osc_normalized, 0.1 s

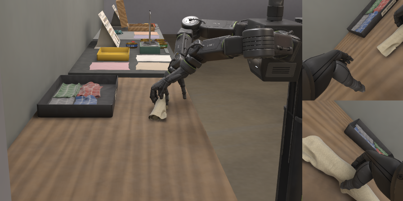R 522 -81 39, 0 0 -100, 100 -7 0, 36, tips 16 1 105, 15 51 106, 3 49 106, -10 46 103, -23 44 92. L 479 190 143, -1 0 -100, -99 14 1, 75, tips 13 4 105, 18 -83 106, 3 -83 105, -11 -83 102, -23 -83 89. Base. Camera 617 1758 570, -3 -96 -27, -100 3 1

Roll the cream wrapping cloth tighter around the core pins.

[0.000, 0.000, 0.000, 0.000, 0.000, 0.000, 0.46, 0.000, 0.000, 0.000, 0.000, 0.000, 0.000, 0.000, 0.000, 0.000, 0.000, 0.000, 0.000, 0.000, 0.000, 0.000, 0.000, 0.000, 0.000, 0.000, 0.000, 0.000, -0.84, 0.000, 0.000, 0.000, 0.000, 0.000, 0.000, 0.000, 0.000, 0.000, 0.000, 0.000, 0.000, 0.000, 0.000, 0.000, 0.000, 0.000, 0.000]
